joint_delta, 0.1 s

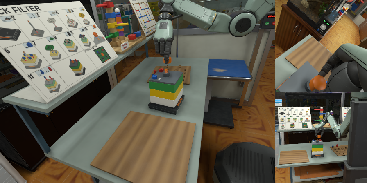R joints -16 32 86 39 -110 -71, 580 266 256, 0 -1 -100, -22 98 -1, 19, tips 20 30 148, 20 81 150, 8 54 76, -13 51 67. Torso joints 834. Base. Camera 316 914 494, 50 -70 -50, -85 -52 -12

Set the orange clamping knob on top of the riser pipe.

R485511467505508473485t501510498i502489497m500499500r500500500 B500500500
